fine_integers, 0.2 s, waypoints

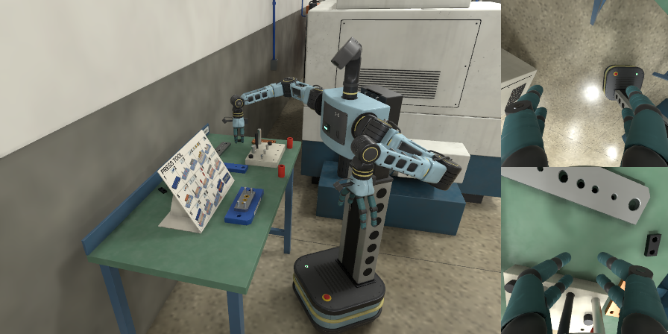R 400 -534 939, -1 1 -100, -31 -95 -1, 36, tips 19 -26 131, 19 26 131, -19 26 131, -19 -26 131. L 299 480 1081, 0 0 -100, 0 -100 0, 112, tips 19 66 131, 19 -66 131, -19 -66 131, -19 66 131. Base. Camera 882 1248 1738, -26 -84 -47, -95 31 -3
39986,-53397,93930,-30904,4853,171,3603,1882,-2623,13110,1857,2601,13102,-1857,2593,13083,-1857,-2572,13081,29901,48031,108095,31415,-5,-27,11170,1859,6608,13105,1857,-6608,13104,-1857,-6607,13105,-1857,6610,13104,0,0,0

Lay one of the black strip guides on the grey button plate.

38400,-60669,93472,-31085,4050,97,3611,1883,-2627,13107,1857,2613,13098,-1857,2647,13073,-1857,-2560,13076,29885,48045,108094,31412,-4,-42,11170,1859,6610,13104,1857,-6608,13104,-1857,-6608,13104,-1857,6614,13101,16,0,-1
